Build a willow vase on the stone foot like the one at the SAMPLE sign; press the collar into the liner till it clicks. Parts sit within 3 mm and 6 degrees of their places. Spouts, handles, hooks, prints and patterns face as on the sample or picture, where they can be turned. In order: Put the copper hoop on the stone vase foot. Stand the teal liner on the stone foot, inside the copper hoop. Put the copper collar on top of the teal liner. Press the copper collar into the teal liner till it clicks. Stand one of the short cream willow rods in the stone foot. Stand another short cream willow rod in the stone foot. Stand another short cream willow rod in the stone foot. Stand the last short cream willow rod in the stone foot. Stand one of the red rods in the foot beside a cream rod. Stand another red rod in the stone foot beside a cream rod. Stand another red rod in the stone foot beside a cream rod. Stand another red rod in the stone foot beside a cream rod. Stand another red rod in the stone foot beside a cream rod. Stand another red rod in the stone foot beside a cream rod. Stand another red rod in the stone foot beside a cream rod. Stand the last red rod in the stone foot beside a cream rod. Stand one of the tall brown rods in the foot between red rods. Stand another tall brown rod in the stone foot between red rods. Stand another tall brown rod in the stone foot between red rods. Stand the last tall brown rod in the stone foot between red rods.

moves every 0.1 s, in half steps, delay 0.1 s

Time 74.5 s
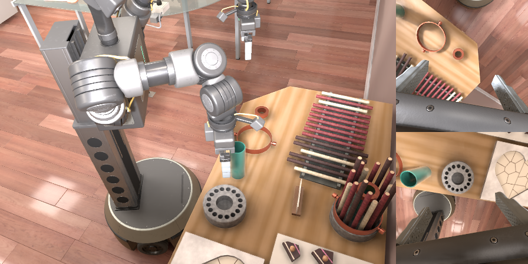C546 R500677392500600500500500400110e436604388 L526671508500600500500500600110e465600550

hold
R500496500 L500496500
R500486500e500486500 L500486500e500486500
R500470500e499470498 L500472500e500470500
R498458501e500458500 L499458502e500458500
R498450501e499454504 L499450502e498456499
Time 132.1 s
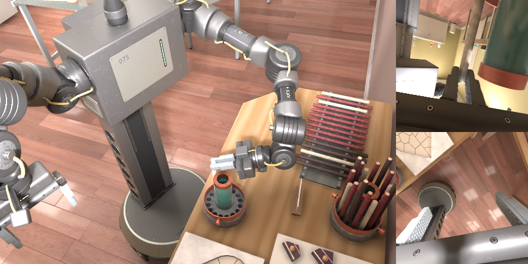C546 R409644333500600500429500429110e361570374 L489706409403524508492500400012e550660467

hold
L500502500500502500510
L500502500500502500508
hold
hold
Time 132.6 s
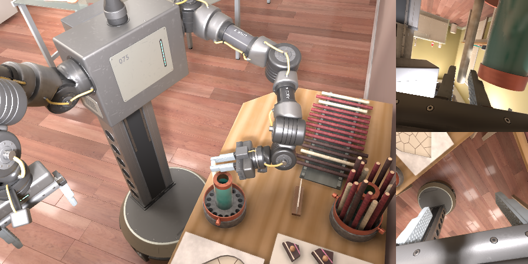C546 R409644333500600500429500429110e361571374 L489706409403524509491500400022e550659466

L506492500
L515476500
L520468499499500498500
L520474499
L526484504498500492500
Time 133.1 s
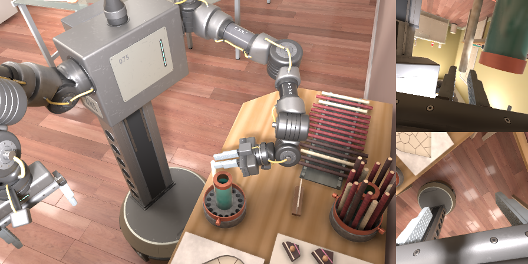C546 R409644333500600500429500429110e361570374 L492701409404525509491500400020e551656467

L536494511496502485500
L550506518494504477500
L562520523492506469500
L565528528490506463500
L564530531490508463500
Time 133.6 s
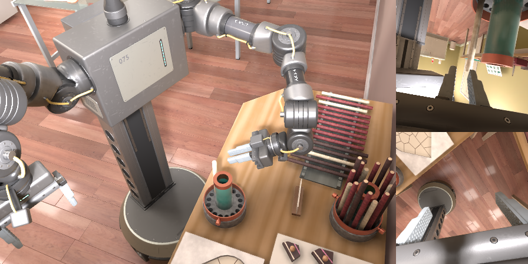C546 R409644333500600500429500429110e361570374 L505703413411544510488497401020e554645468

L562532531488508464500
L562534531488506462500
L563534535490506461500
L562534538490506463500
L559534536490506463500
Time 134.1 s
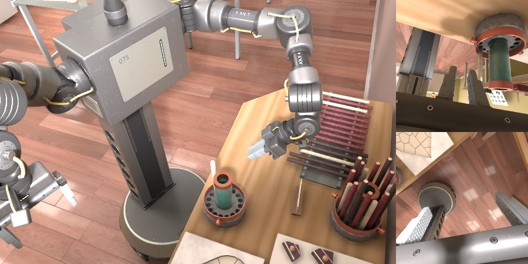C546 R409644333500600500429500429110e361570374 L521712422431572509480492402020e558634475

L561536536490508461500
L561534534490508461500
L561534534490506461500
L561534534488506462500
L563536535490506463500e513486534
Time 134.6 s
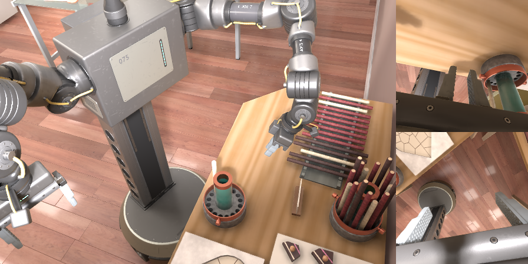C546 R409644333500600500429500429110e361570374 L538721431461592504471491405020e563629485

L562534533490506463500e510486529
L564532533490506461500
L562530533490506463500
L562528531488506464500
L562528531488506462500e517524541
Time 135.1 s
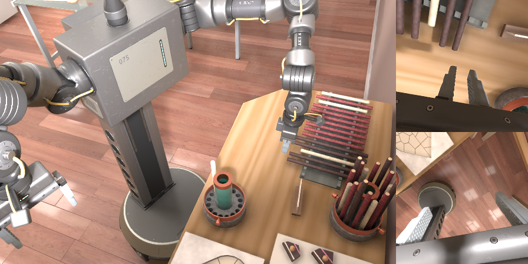C546 R409644333500600500429500429110e361571374 L555730440494600496463494407020e566627493

L564526531490506461500e517538543
L561524529490506463500e515540542
L557520528491506465500
L547518523492506471500
L534518518494504479500
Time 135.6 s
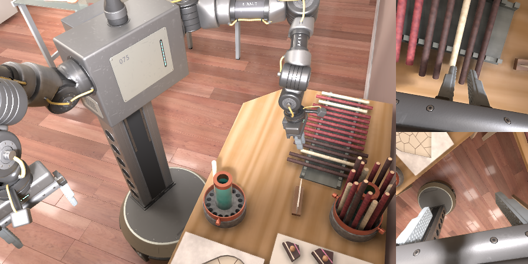C546 R409644333500600500429500429110e361571374 L571737448526596486456498410020e570635504

L521518511496502486500e505530519
L510520506e505532513
L503518503499500498500e500526508
Le501510502
hold
